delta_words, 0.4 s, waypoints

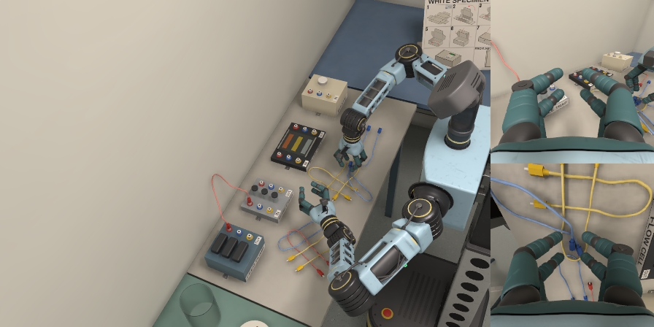R 177 1552 1226, -4 100 -4, -80 -1 59, 26, tips 19 -21 131, 19 21 131, -19 21 131, -19 -21 131. L 17 1461 1051, -39 0 92, 92 0 39, 25, tips 19 21 131, 19 -21 131, -19 -21 131, -19 21 131. Base. Camera 1615, -10 77 63, 99 13 0

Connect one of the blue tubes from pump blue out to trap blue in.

R right 1 down 4 tipaway 0 open 1t500499500i500500500m500501500r500500500 L left 1 tipaway 0 open 1t500500500i500500500m500500500r500500500 B500500500
